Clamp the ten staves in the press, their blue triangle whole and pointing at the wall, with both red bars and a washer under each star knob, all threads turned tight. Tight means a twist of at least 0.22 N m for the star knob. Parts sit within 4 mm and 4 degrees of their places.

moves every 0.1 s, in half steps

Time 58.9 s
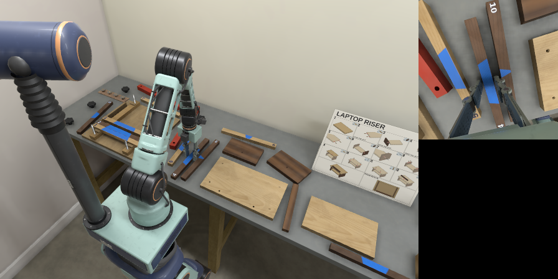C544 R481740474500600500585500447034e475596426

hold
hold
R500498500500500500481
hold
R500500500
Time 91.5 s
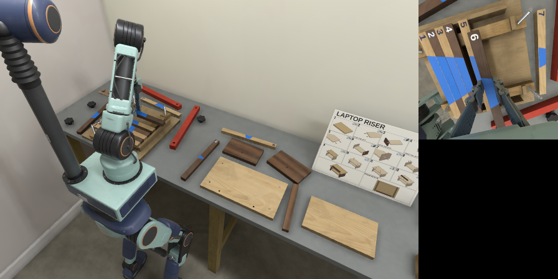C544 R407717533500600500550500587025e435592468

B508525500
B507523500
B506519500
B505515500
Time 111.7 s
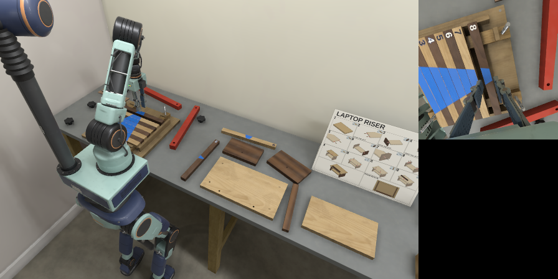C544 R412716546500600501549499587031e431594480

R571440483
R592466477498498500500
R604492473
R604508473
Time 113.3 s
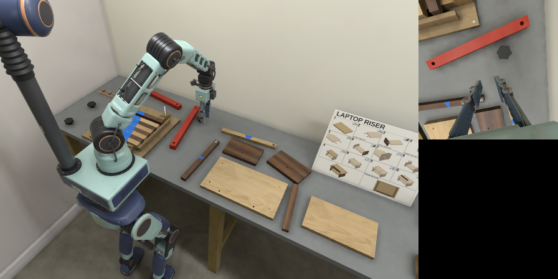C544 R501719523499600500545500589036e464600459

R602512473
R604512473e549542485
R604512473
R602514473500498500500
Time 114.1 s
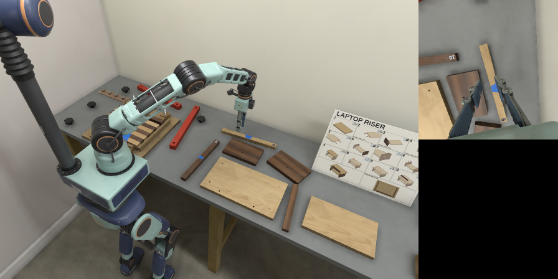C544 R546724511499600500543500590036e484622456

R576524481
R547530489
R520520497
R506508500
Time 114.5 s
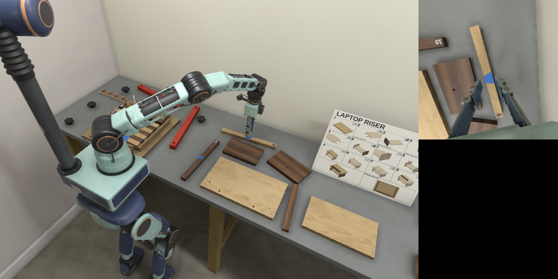C544 R555729509499600500543500590036e489634457

hold
hold
hold
R500518502
R500534502
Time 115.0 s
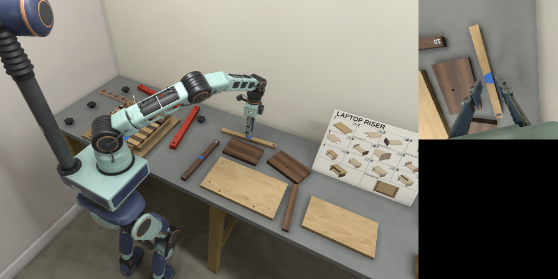C544 R555730509500600500543500590036e489634457

R500538502
R500532500
R500530500
R502526500
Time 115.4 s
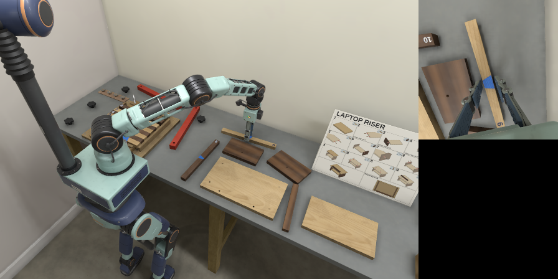C544 R555738510500600500543500590036e490638458

R500516500
hold
R500500498
R502500498500500500479
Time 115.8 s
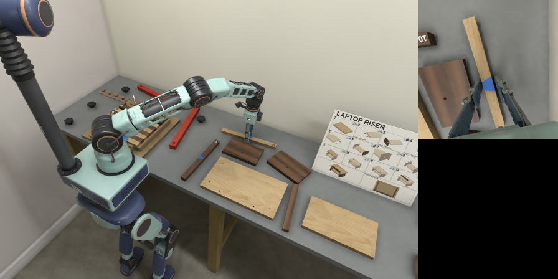C544 R555740510500600500543500590036e491639458

hold
hold
hold
hold
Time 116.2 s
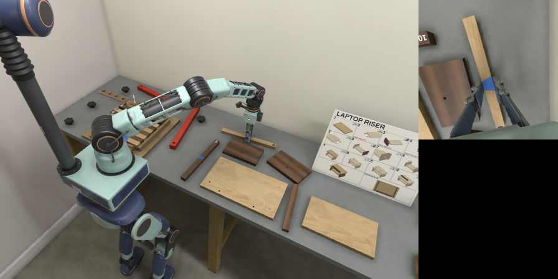C544 R555740509500600500543500590025e491639458

hold
hold
hold
R500472500
R496444502500502500500
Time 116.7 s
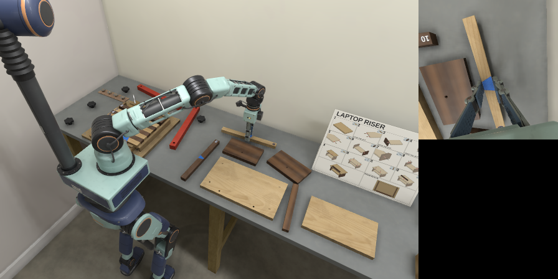C544 R555739509500600500543500590025e490638458

R482422505500518500500
R465424508498538500500
R449444512498556500500
R437472515500568500500
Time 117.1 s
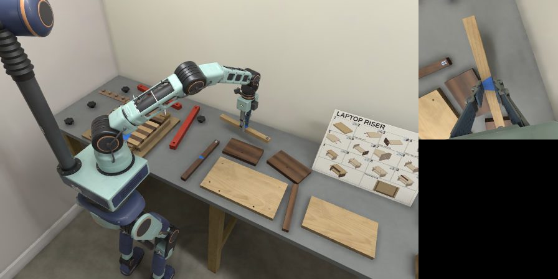C544 R547723511501600500570500571025e485624458

R433486517500574500500
R433486517500576502500
R433486517500576502500
R431486515500576500500e459454511
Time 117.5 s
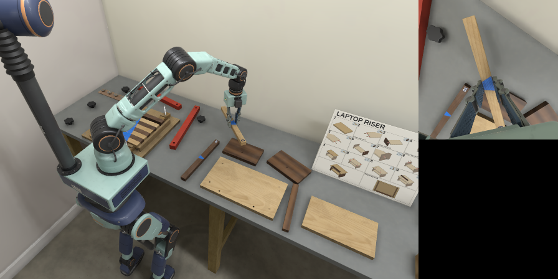C544 R532720515500600500598500521025e476613461

R431484515500576500500
R431484517500578500500
R433486517500576500500
R433488515500574500500
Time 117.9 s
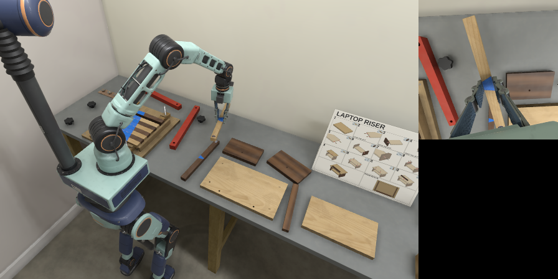C544 R517717518501600500593499464025e465603464

R435486515500574500500
R433486517500576500500
R431486517500576500500
R433486515500576500500
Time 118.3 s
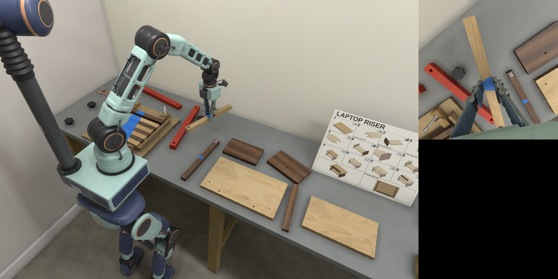C544 R502714522501600500559499419025e454596467

R433486517502578502500
R431486517500576502500
R431486517500576500500
R433486517500576500500
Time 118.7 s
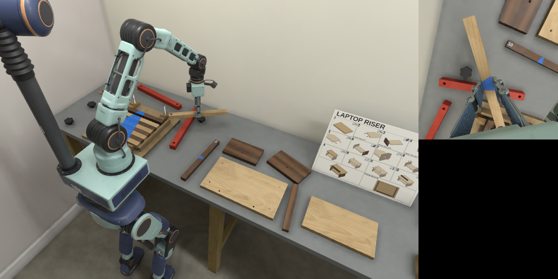C544 R487712526500600500505500400025e442591470

R435486515500574500500
R437488515500572500500
R445488514500560500500
R459492509500546500500
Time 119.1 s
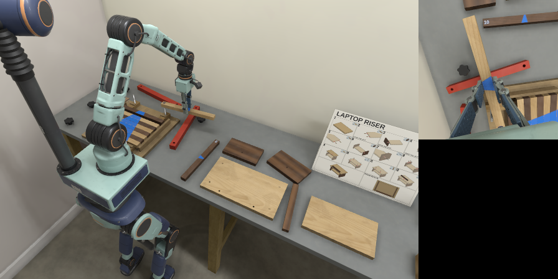C544 R474709528501600500457500410025e432588471

R482496503500524502500
R494498502
hold
R500500500
hold
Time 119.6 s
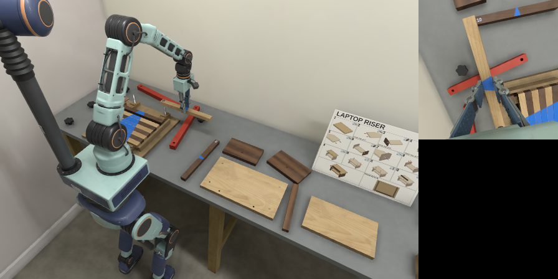C544 R472709529500600500451500413025e431588471

B500502500
B499506500
R500500500500500498500 B498511500
B498516500
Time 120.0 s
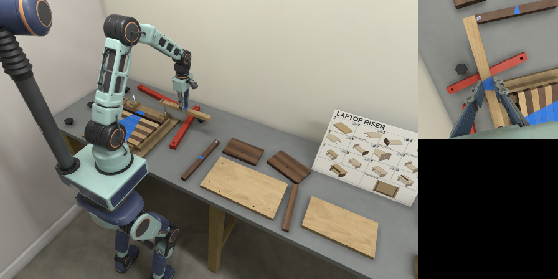C544 R470709529500600500451500413025e428588472

B498520500
B497524500
B496528500
R498498500 B496531500
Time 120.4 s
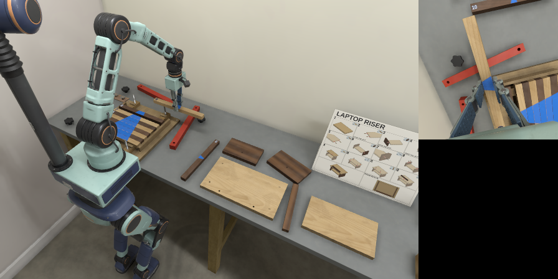C544 R461709533500600500451500413025e419588475

B496533501
B496534501
B496536500
B495536500
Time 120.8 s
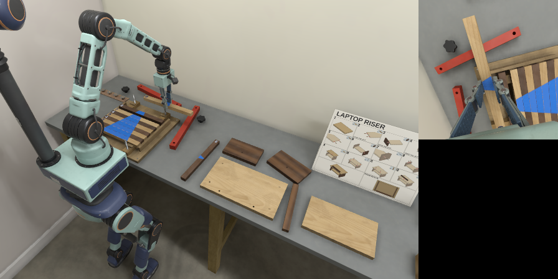C544 R446709539500600500451500413025e405588481

B495537500
B495537500
B496537500
B496535500
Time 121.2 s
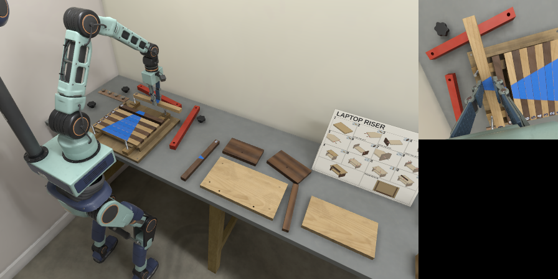C544 R431709546500600500451500413025e389588487

B496533500
B496530500
B496527501
B497523501
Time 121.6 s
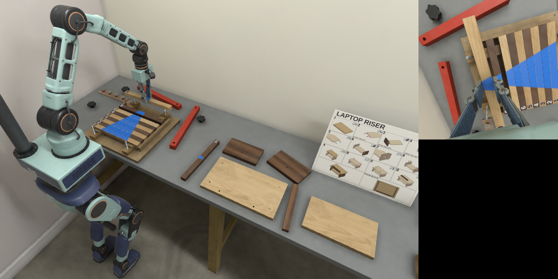C544 R419709551500600500451500413025e377588493

B498520500
B498516500
B498511500
B499506500
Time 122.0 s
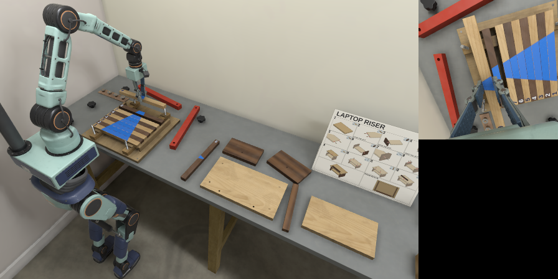C544 R412709554500600500451500413025e370588495

hold
hold
hold
hold
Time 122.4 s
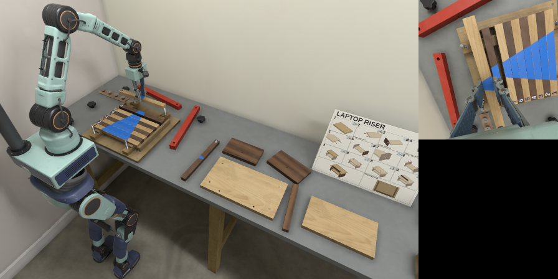C544 R412709554500600500451500413025e370588496

R502516500
R506534498
R506550498
R506556498
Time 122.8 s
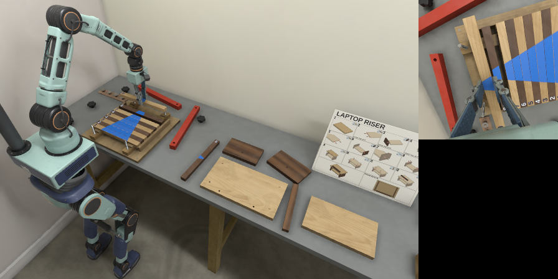C544 R413715554500600500451500413025e372590499

R504550498
R502536498
R500520498
R500508500
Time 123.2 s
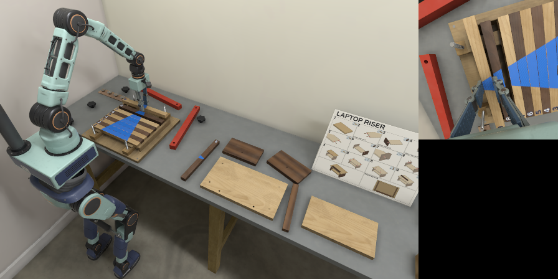C544 R413724553500600500451500413025e374594503

R500502500
hold
R500500500
hold
hold
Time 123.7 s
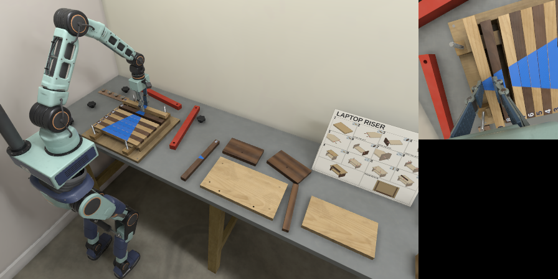C544 R413724553500600500451500413025e374594503

R501504510500502502500
R503510518
R501516514500502500500
R500516506
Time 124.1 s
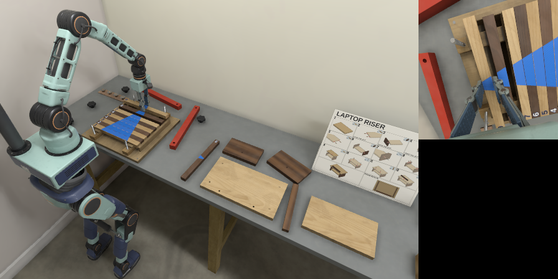C544 R413727556500600500450500413025e375596505

R494510494
R491504485
R489500481
R489500481
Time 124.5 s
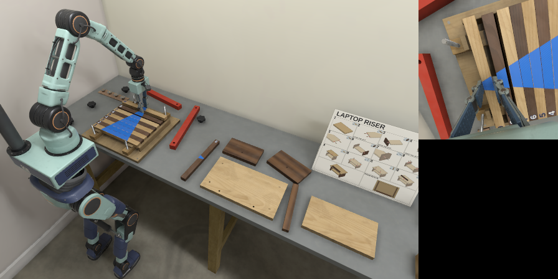C544 R412728553500600500450500413025e375595504

R497504492
R502508502
R502510504
R500510502
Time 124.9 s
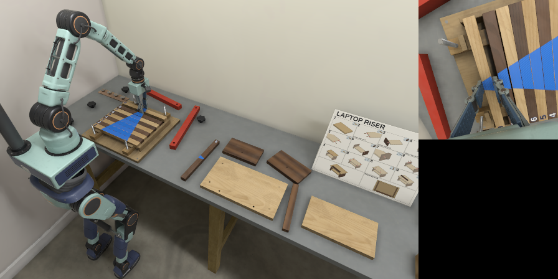C544 R412730553500600500450500413025e375596505

hold
hold
hold
R500500498500500500510
R500500500500500500505
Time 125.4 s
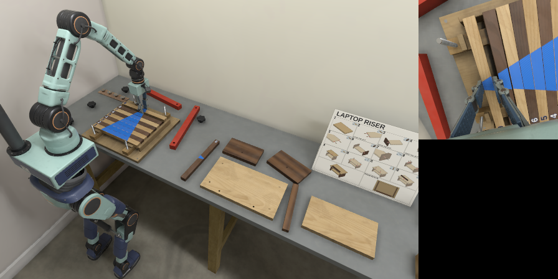C544 R412730553500600500450500413025e375596505

R500500500
hold
hold
hold
R502474496500498500500
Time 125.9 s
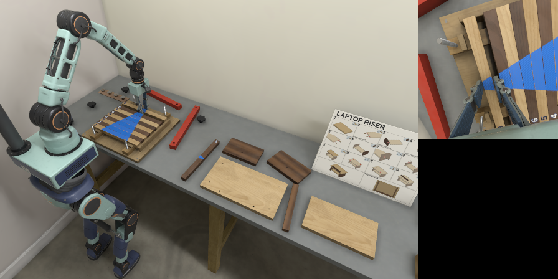C544 R412730553500600500450500413030e375596505

R509450491500496500506
R530448470500484500500
R552464448500472500500
R567484433500466502500
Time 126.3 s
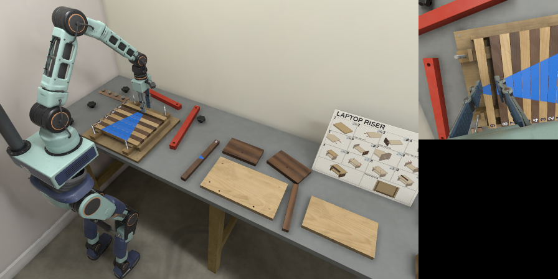C544 R420720545500600500464500407036e376591497

R571498429500462502500
R571506429498462500500
R571506429498462500500
R574506425500462500500
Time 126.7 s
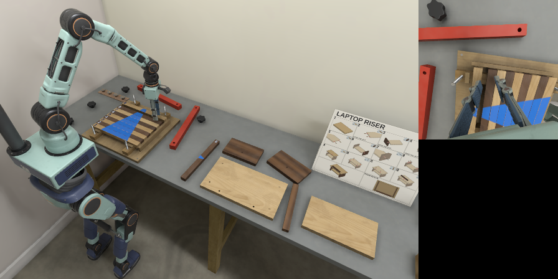C544 R436721529499600500492500400036e385591490

R571506427500462500500
R569506429500462500500
R571504429500462498500
R571504429500462498500
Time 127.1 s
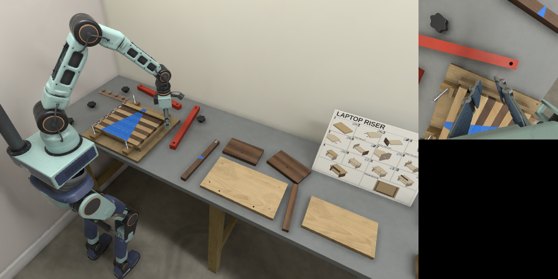C544 R449722515500600500517500401036e394592482

R573506427500460500500
R573506427498460500500
R573506427500462500500
R571506427500462500500
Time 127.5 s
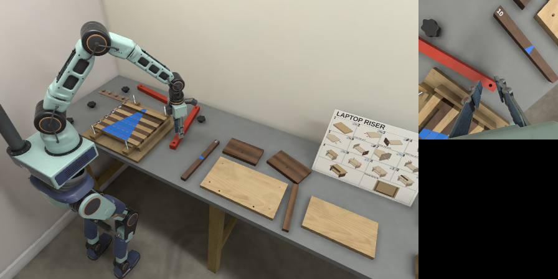C544 R468724497499600500548501412036e404596474

R571506427500462498500e541524453
R569504429500462498500e542526451
R571504427500460500500
R571506429500462500500
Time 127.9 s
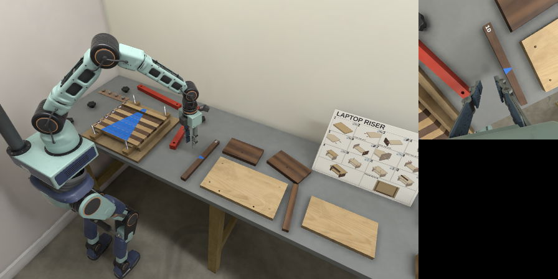C544 R483725481499600500572501430036e414603464

R569508431500464498500
R552518448500472498500
R530526470500484500500
R513520489498492500500
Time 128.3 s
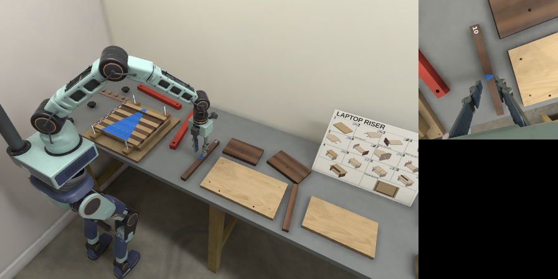C544 R493728472499600500582501443036e421610457

R504508496
R500502500
R498502500
hold
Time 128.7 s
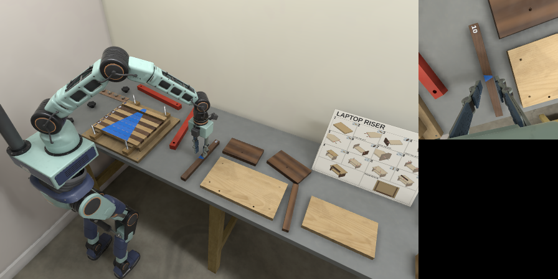C544 R493729472499600500583500444036e422611457

hold
hold
R504518502
R506536504
R504542504
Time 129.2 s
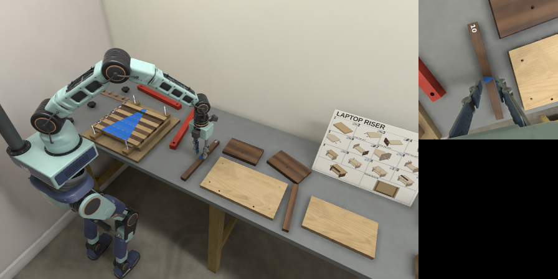C544 R493732472499600500583500444036e423614457

R500532502
R500518500
hold
hold
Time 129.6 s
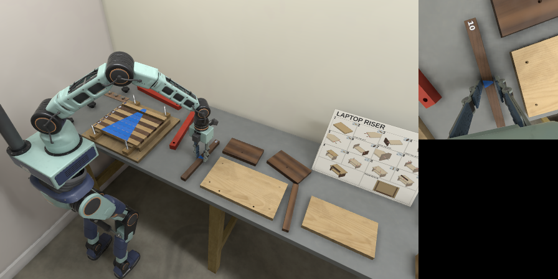C544 R494738472499600500583500444036e425616458

R500498500500500498479
hold
hold
hold
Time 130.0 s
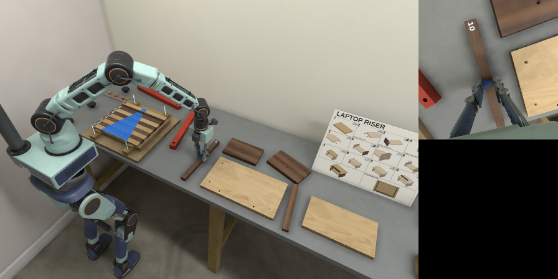C544 R494738472500600500583499444026e425615458

hold
hold
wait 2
R500470500
R498438502
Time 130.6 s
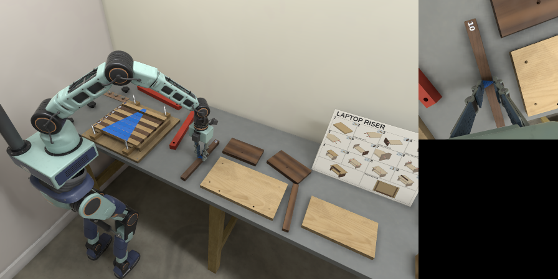C544 R494736472500600500583500444025e424614458

R493410508502496500500
R485404517500490502500
R469408534500480502500
R450428553500472500500
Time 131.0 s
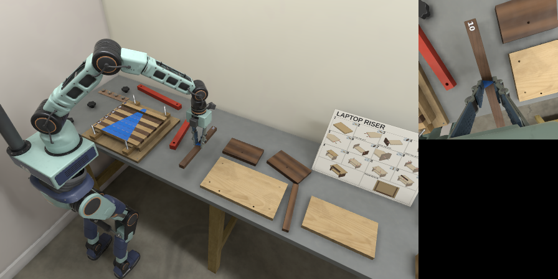C544 R490716476500600500587500451025e415603458

R437456568500464500500
R430476575500458502500
R428490579500456502500
R428496579500456502500
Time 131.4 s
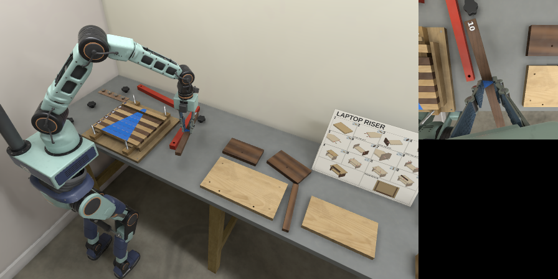C544 R477709490500600500597500475025e406595462

R426496581500456502500
R426496581500456500500
R428496579502456500500
R426496579502458502500
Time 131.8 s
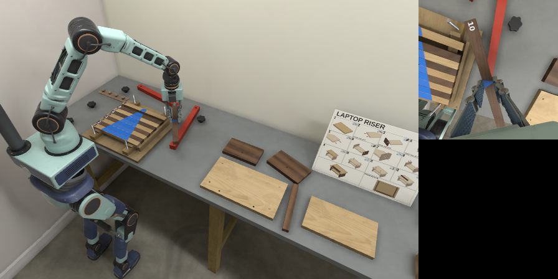C544 R459709509501600500599499513025e399591466

R426498581500458502500e485494517
R426498581500456500500
R428496579500456500500
R426494581502456502500
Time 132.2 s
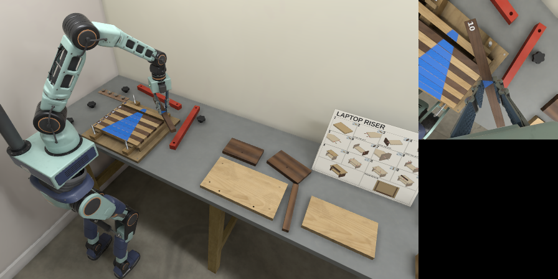C544 R443708527501600500589500545025e395589471

R426496581502456502500
R428498579500456502500
R426498581500456500500
R428502579502458500500
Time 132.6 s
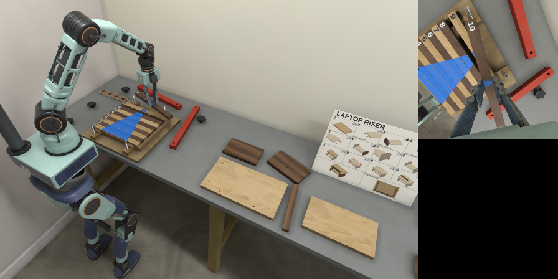C544 R426707544500600499569500572025e393590478

R435522571502462500500
R448544556502470500500
R467554536502482502500
R485552515502492502500
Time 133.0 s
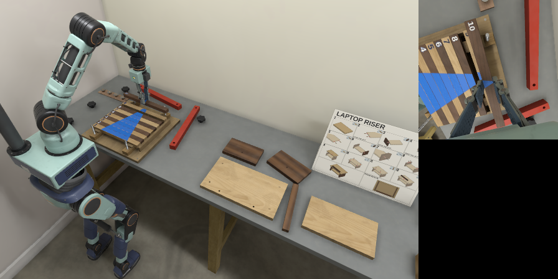C544 R415715557500600500551500586025e395595487

R498536504
R500516500
hold
R500500498
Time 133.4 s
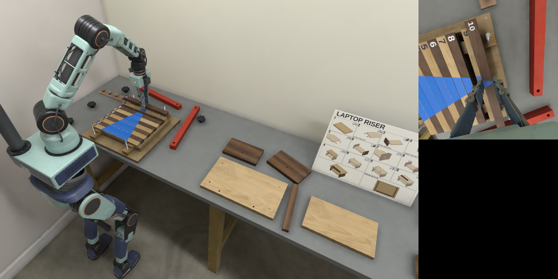C544 R414720557499600501550500586025e397597489

hold
hold
R500500500498498498500
hold
R500500502500500500500
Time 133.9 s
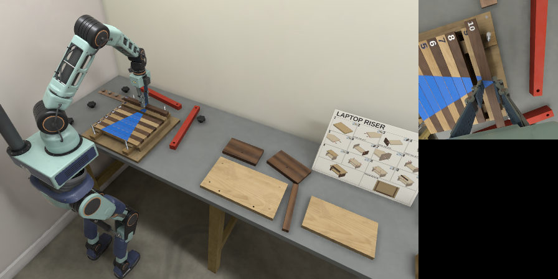C544 R414720557500600500550500587025e396597490

R502500502
R506508506
R507516511500498500500
R505520508
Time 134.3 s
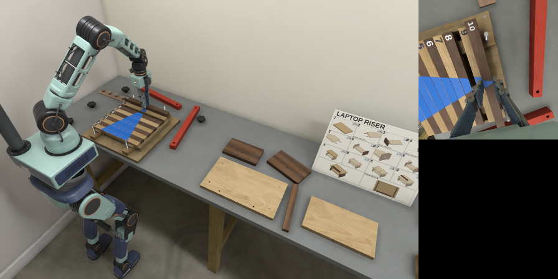C544 R415722558500600500550500587025e398599491

R500518500
R495512492
R491504485
R491498481
